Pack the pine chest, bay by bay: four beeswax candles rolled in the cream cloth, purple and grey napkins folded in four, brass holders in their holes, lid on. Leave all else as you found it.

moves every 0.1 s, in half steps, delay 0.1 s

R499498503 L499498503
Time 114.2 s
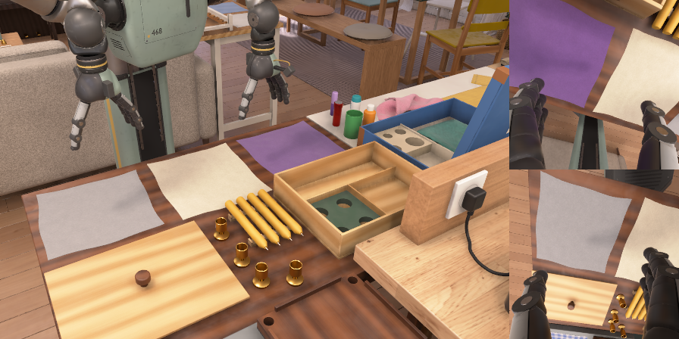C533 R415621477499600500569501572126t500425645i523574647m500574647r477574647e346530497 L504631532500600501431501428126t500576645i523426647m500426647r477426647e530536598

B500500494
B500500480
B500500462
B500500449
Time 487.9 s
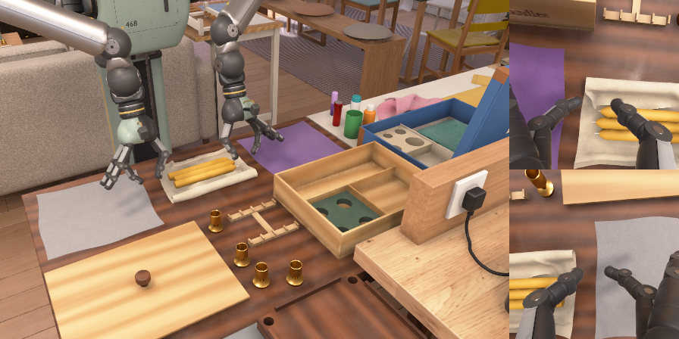C533 R433653480517594470414500450028t500476645i523600631m500522646r477601630e354554505 L493657515517594470413500450037t500532645i523398629m500477646r477398630e512549591

Li500498499m500496501r500499499
Lt500499500m500501500
R502498504 Lt500495499i500502502m500510498r500501501
R503498505 L499500503t500498500i500501501m500499500r500499499
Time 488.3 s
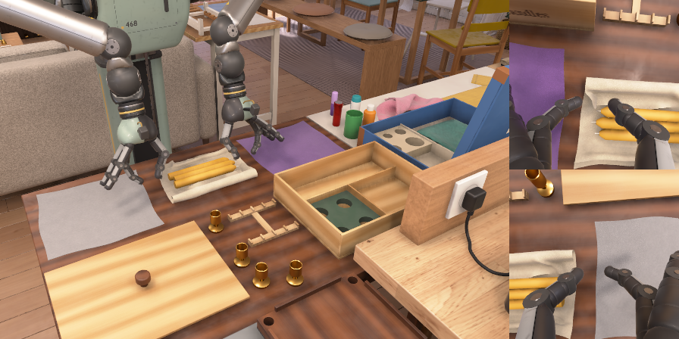C533 R433653480517594470414500450028t500476645i523600631m500522646r477601630e354554505 L493657515517594470413500450034t500528645i523397629m500476646r477399630e512549591

R505500506 Lr500498498
R508500507 L499502503r500498498
R512500510 L501502502
R513500512 L502502504
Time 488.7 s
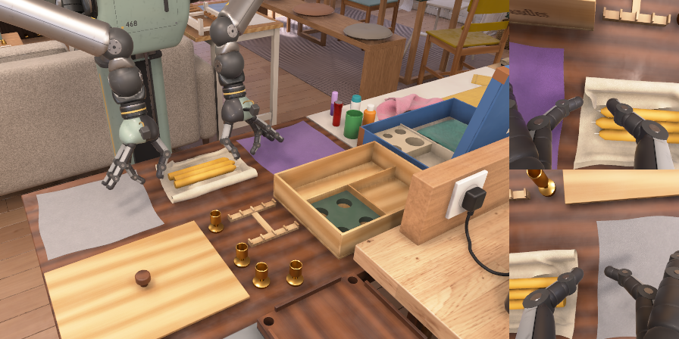C533 R435654481517594470414500450028t500476645i523600631m500522646r477601630e356554505 L493657515517594470413500450032t500526645i523398629m500477646r477399631e512549591

R513502512 L500504504
R514502511
R515502512 L499504503
R514502513 L499504503
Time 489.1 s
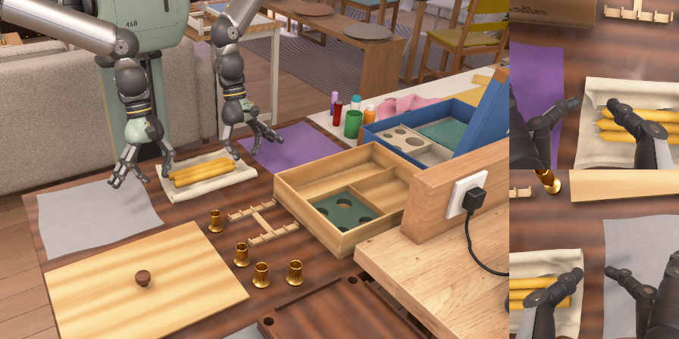C533 R437655482517594470414500450028t500476645i523600631m500522646r477601630e359554505 L493658515517594470413500450033t500526645i523398629m500476646r477399631e513550591

R514502513 L499506503
R514502511 L499504503
R514502511 L500504504
R515502512 L500504504
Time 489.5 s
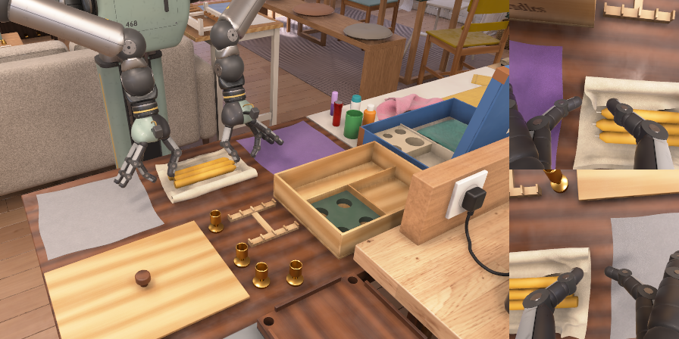C533 R441655484517594470414500450028t500476645i523600631m500522646r477601630e362555505 L492660515517594470413500450033t500526645i523398629m500476646r477399631e512551591

R515502512 L500504504
R513504512 L499504503
R513506512 L499504503
R514506511 L499504503
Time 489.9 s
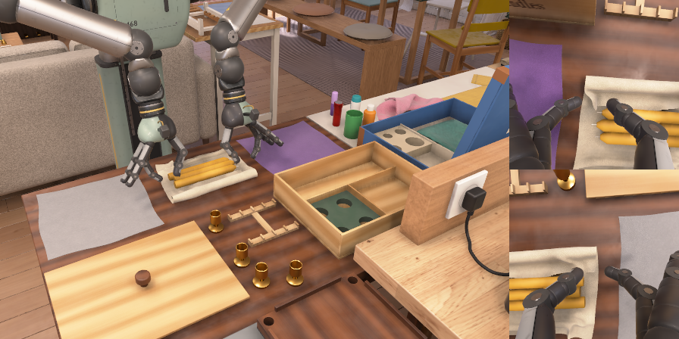C533 R444656487517594470414500450028t500476645i523600631m500522646r477601630e366555505 L492661516517594470413500450033t500526645i523398629m500476646r477399631e513552590

R514506511 L499504503
R512508510 L499504503
R510510511 L499504503
R509510509 L499504503
